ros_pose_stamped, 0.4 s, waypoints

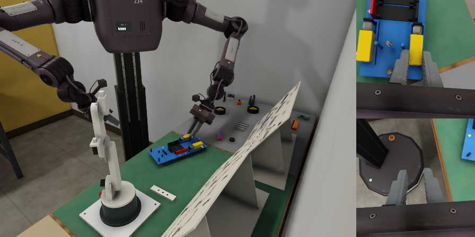R 319 -137 147, -30 57 -76, 89 46 -1, 23. L 367 180 51, 9 -57 -82, -99 -16 0, 18. Base. Camera 1122 -178 546, -83 32 -45, 36 93 0
right_pose: {position: {x: 0.3189, y: -0.1370, z: 0.1472}, orientation: {x: -0.490, y: -0.801, z: -0.176, w: 0.295}}
right_gripper: {position: 0.0228}
left_pose: {position: {x: 0.3670, y: 0.1802, z: 0.0508}, orientation: {x: 0.725, y: -0.619, z: 0.231, w: 0.195}}
left_gripper: {position: 0.0177}
base: {forward: 0.0000, left: 0.0000, turn_left: 0.000}

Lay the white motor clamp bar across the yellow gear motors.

right_pose: {position: {x: 0.3189, y: -0.1370, z: 0.1472}, orientation: {x: -0.490, y: -0.801, z: -0.175, w: 0.295}}
left_pose: {position: {x: 0.3666, y: 0.1801, z: 0.0502}, orientation: {x: 0.725, y: -0.619, z: 0.230, w: 0.196}}
left_gripper: {position: 0.0327}
